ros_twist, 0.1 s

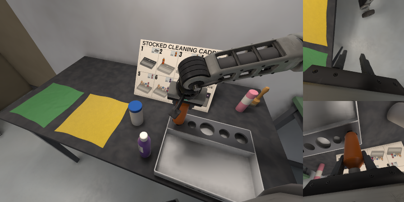R 402 -195 155, 32 -19 -93, 50 86 0, 50. L 291 380 223, 0 0 -100, -87 50 0, 40. Base. Camera 118 -15 513, 67 -13 -73, -19 -98 0

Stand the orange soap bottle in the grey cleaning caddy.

right_twist: {linear: {x: 0.001, y: 0.000, z: -0.070}, angular: {x: 0.00, y: 0.00, z: 0.00}}
right_gripper: {position: 0.044}
left_twist: {linear: {x: 0.000, y: 0.000, z: 0.000}, angular: {x: 0.00, y: 0.00, z: 0.00}}
left_gripper: {position: 0.040}
cmd_vel: {linear: {x: 0.000, y: 0.000}, angular: {z: 0.00}}
